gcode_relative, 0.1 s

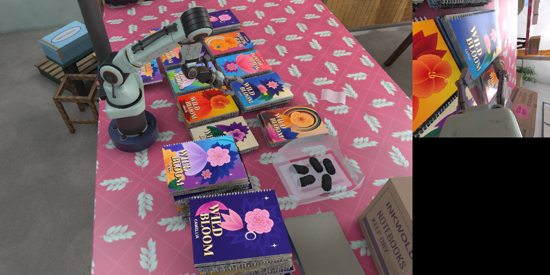R 382 63 104, 81 11 -58, 57 8 81, 46. Camera 127 -778 847, 11 64 -76, 98 -19 -2

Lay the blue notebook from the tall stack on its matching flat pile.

G91 G1 X0.1 Y-0.1 Z18.7 A0.0 B0.0 C0.0 S86.4
